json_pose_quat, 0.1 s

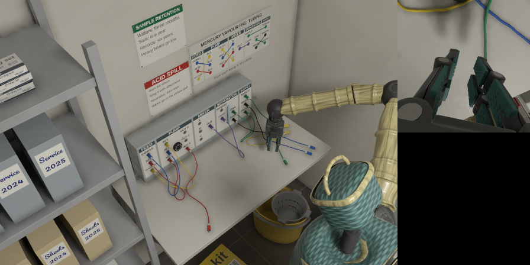R 660 -408 76, -2 3 -100, -82 -57 0, 26. Base. Camera -166 687 1539, 56 -44 -71, -67 -74 -7
{"arm": {"position": [0.660, -0.408, 0.076], "rotation": [0.009, -0.886, 0.463, 0.013], "gripper": 0.026}, "base": [0.000, 0.000, 0.000]}

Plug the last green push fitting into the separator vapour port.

{"arm": {"position": [0.644, -0.416, 0.069], "rotation": [0.003, -0.921, 0.388, 0.015]}}
